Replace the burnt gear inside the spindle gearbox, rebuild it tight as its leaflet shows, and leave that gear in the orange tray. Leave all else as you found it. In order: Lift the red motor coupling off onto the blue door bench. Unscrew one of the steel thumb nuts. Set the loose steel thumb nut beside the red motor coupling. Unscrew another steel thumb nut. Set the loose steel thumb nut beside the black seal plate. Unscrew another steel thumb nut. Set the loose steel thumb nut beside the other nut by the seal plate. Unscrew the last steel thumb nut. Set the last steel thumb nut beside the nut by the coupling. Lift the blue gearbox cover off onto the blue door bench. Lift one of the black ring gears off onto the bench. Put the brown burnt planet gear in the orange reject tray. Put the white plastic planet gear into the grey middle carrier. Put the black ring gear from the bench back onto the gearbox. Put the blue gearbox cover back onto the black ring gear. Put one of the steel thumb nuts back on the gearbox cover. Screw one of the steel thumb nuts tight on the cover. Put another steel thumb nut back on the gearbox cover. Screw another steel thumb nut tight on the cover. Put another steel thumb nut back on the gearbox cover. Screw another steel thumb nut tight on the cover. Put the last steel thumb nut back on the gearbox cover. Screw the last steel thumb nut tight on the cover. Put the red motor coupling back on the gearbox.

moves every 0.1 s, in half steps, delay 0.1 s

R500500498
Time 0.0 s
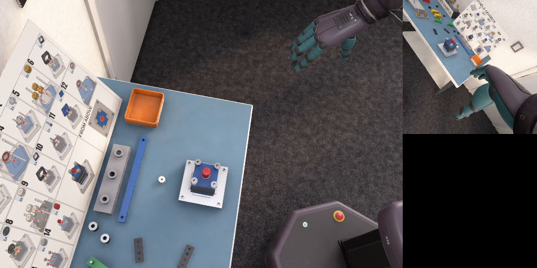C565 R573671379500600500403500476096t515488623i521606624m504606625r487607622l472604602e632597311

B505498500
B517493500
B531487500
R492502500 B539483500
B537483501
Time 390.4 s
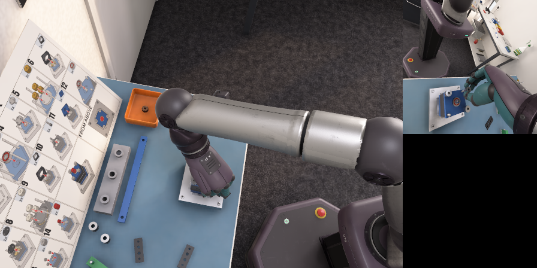C565 R514703316499600499571500430007t515535624i524557626m506558625r490542559l478541553e570624304

hold
hold
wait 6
R502500498
R502502498
R502506498
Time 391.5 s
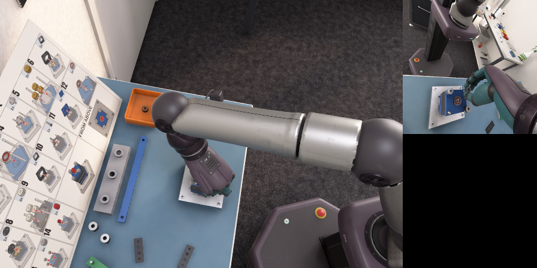C565 R514704317500600500575500434007t515535624i524557626m506558625r490542559l478541553e569624304

R502508498
R502508498e495502493
R502508498
hold
hold
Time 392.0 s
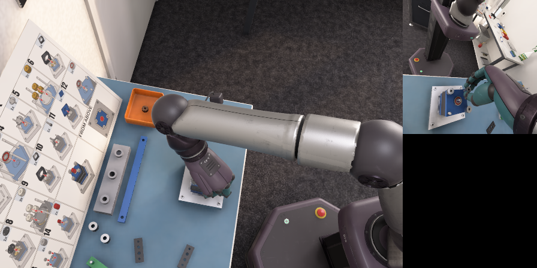C565 R514705317500600500575500434007t515535624i524557626m506558625r490542559l478541553e568625303

hold
hold
hold
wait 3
R502502498t500509498i499494499r500500499l500500499
R504504499502508500500i499494498r500500498l500501498
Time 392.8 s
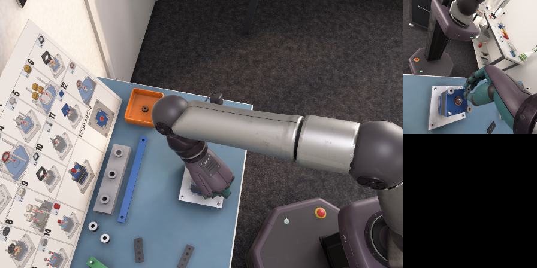C565 R514706317500600500575500434007t515535624i524557626m506558625r490542559l478541553e568625303

R504506499502548500500m500496499
R504502501500596500500r499501498
R504500501500632502500
R504500501500650502500
R502500498500656502500e583446474
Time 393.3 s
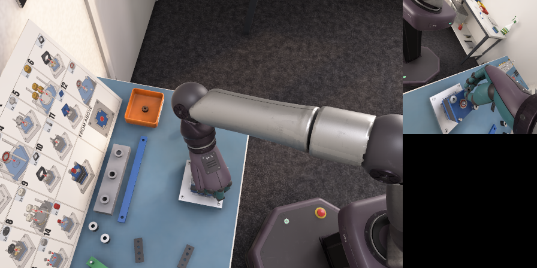C565 R514706317500600501532501405007t513535625i524556625m506558625r490543556l478542551e572622304

R502500498498656502500t503510497i499496499
R502500498498656502500
R504500499498656502500
R504500499500654502500
R504500499500650502500
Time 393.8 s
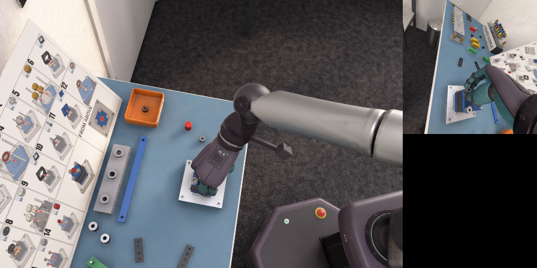C565 R514707316500600500430500429007t514535625i524556626m506557625r489543556l478542551e591611297

R504500499500626502500
R504500499500598502500
R502500498502576500500
R502500498502566500500t504509497i499495498m500496498
R502500498502564500500
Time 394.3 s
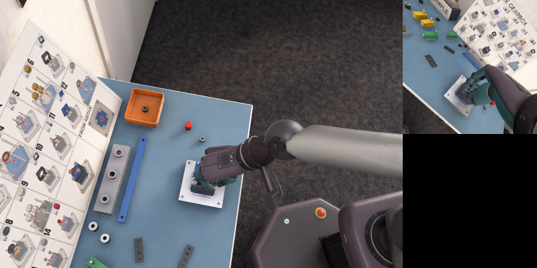C565 R515707316500600499400500500007t514536624i524557626m506558626r489543556l478542551e607606288

R502500498502562500500
R500500498502560500500
R500500498502558500500
R500500498502558500500e486504448
R500500498502560500500
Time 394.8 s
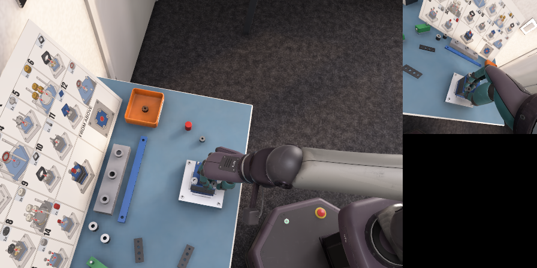C565 R515707316500600499410500543007t515536624i524557626m506558625r489543556l478542551e610606283

R500500498502578498500
R500500500502598498500
R500498500502620498500
R500496500504638499500
R500498500502648498500
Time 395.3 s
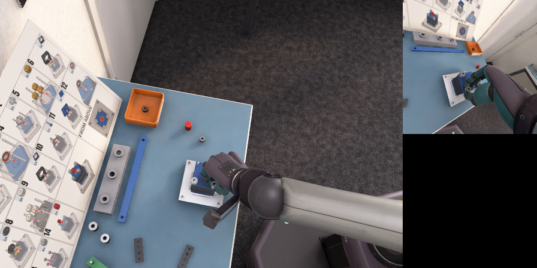C565 R515707316500600498454501589007t515536624i524557626m506558625r489543556l478542551e602610265

R498498500502654498500
R500498500500654498500
R500500502500656498500
R500500502498656498500
R500500502498656498500
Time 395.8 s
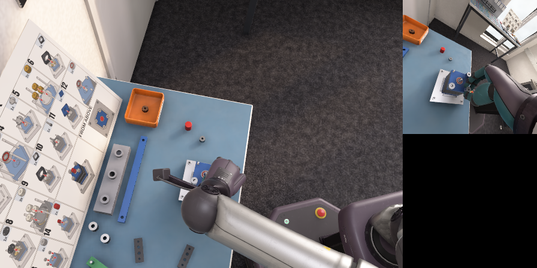C565 R514707316498600500557501582007t516536624i524557626m506558625r489543556l478542551e576630245

R502498502498634498500
R502498502498588498500
R502498502498546498500t501505499i499496499m500498499
Rt500501500i500499500m500499500
R502490500498508500500t500498500i500502500m500502500
